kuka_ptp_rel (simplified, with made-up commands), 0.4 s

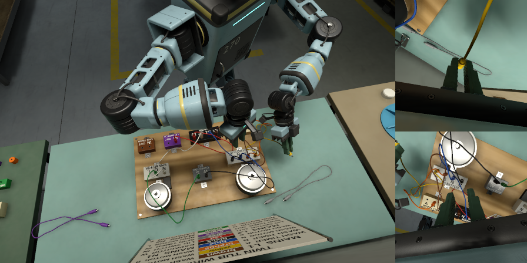R joints 114 73 -92 125 -87 91 52, 380 -337 236, 15 0 -99, 1 -100 0, 23. L joints 93 -8 -104 77 47 -64 100, 507 -162 79, 57 -22 -79, 6 97 -22, 12. Torso joints 502. Base. Camera 546 -642 916, -37 30 -88, 70 71 -5

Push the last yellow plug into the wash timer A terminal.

R: PTP_REL {A1 -0.03, A2 0.00, A3 -0.02, A4 0.10, A5 -0.01, A6 -0.01, A7 0.09}
L: PTP_REL {A1 -1.32, A2 9.11, A3 14.69, A4 10.03, A5 13.65, A6 -1.06, A7 11.34}
L: GRIP(0.0)
